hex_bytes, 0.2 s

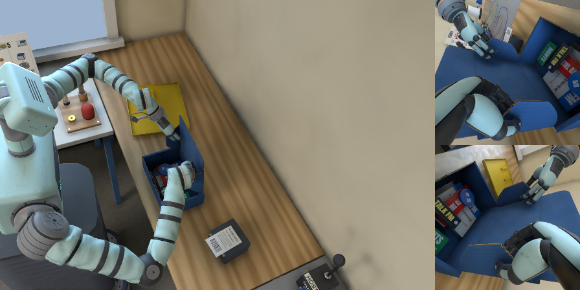R 55 1177 727, 46 89 9, -18 0 98, 16, tips 13 28 102, 18 53 103, 4 59 104. L -32 1174 910, 36 88 30, -64 0 77, 21, tips 13 -25 102, 17 -56 104, 3 -62 104. Base. Camera 1376, 10 80 60, 99 -12 0

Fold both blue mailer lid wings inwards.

8137E67EE7B7820768FFF8047F68037F37FE7FE8008008008238157F084A81C896ECA7F98037FB8007FD7FE800800800800800800
